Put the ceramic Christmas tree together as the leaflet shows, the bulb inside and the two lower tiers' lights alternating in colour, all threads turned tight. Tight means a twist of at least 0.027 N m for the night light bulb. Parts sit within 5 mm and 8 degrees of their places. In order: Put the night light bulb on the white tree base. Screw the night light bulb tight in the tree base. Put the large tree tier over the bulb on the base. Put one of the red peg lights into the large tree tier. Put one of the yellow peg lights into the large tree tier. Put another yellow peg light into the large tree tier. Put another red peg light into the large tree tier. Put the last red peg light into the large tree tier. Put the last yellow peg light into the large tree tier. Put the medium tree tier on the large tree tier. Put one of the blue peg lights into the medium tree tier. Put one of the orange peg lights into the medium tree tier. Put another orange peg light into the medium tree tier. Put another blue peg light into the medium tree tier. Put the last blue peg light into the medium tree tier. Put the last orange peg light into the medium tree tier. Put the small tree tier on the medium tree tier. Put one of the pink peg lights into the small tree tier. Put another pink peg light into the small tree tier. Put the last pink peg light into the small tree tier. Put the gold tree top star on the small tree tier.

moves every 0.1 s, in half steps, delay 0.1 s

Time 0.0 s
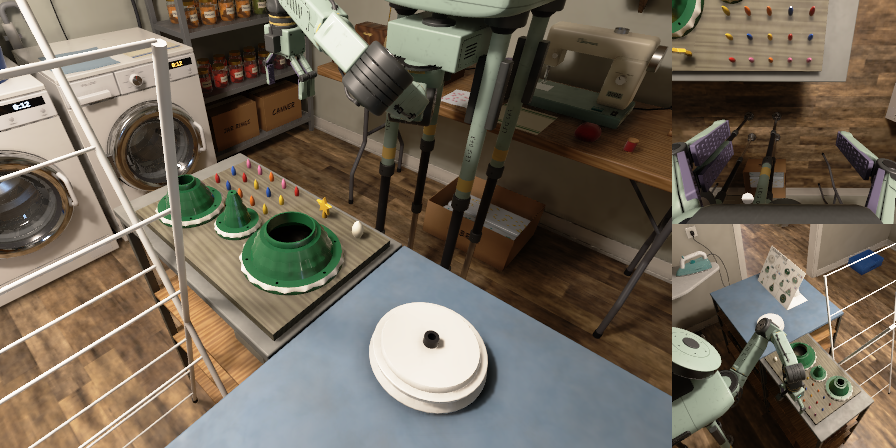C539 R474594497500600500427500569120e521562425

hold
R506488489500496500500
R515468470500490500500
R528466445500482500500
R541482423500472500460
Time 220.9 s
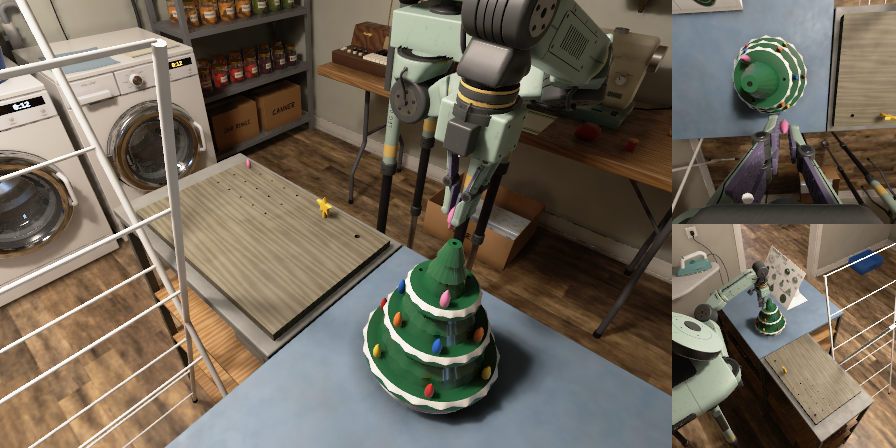C539 R547583360500600501430499572011e604559420

R524538444
R510530472
hold
hold
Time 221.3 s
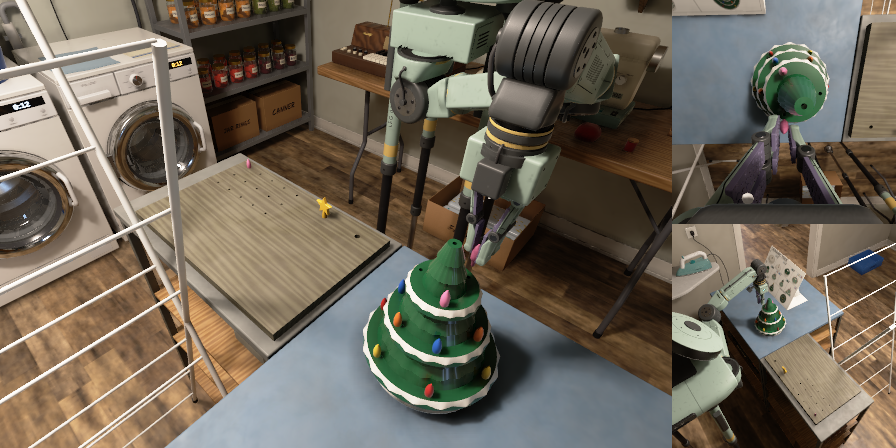C539 R551589349500600500429500570011e601562417

hold
hold
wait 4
R500514500
R500528500
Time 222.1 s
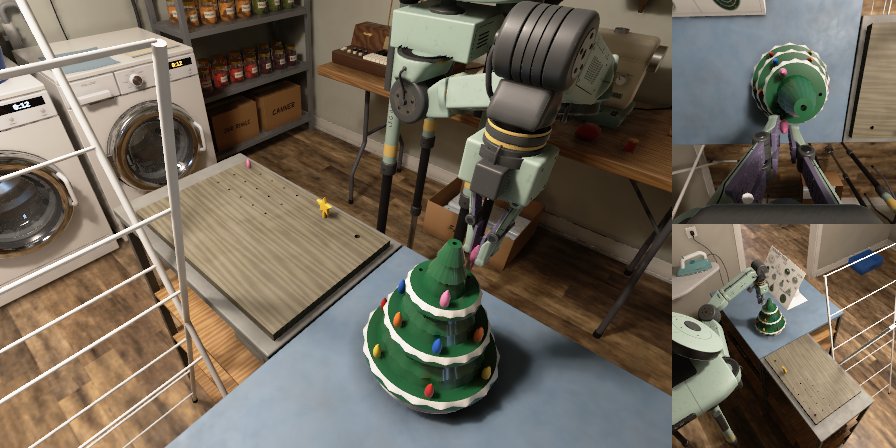C539 R551589349500600500429500570011e601562417

R500532500
R500524500
R500514500
hold
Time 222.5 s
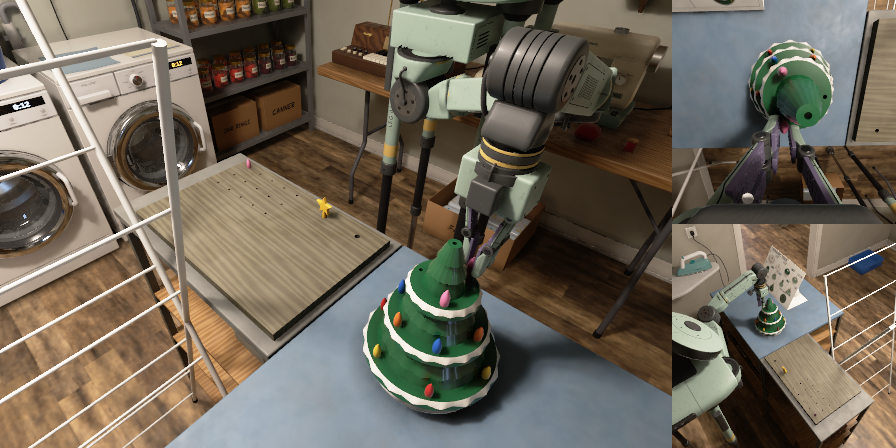C539 R551595349500600500429500570011e603565416

hold
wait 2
R500508500
R500514500
R500512500
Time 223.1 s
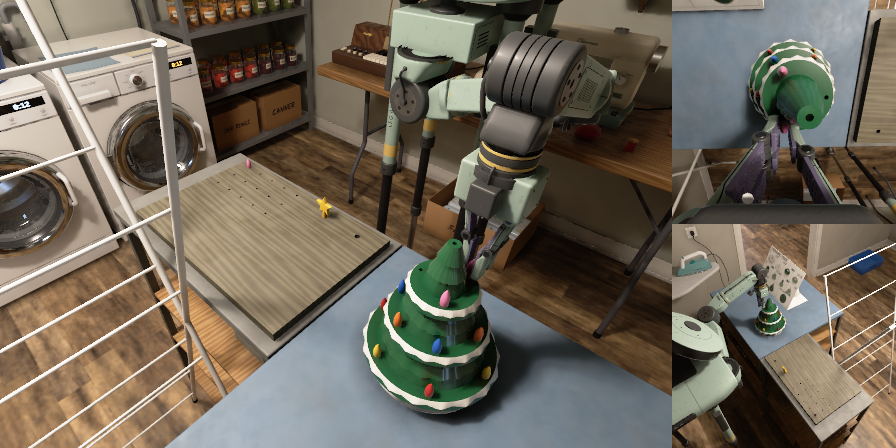C539 R551596349500600500429500570011e603566416

hold
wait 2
R500500500502500500510
R500500500502500500506e500494502
R500502500500500500500
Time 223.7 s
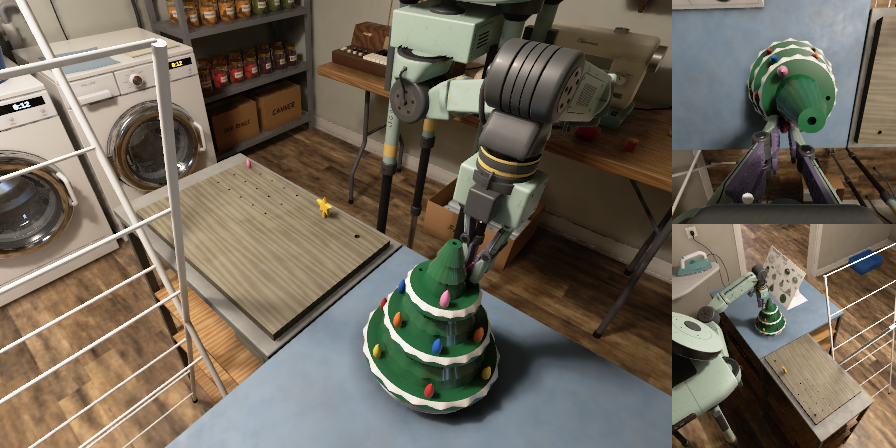C539 R551597349500600500429500570011e603567416

R500500500
hold
hold
hold
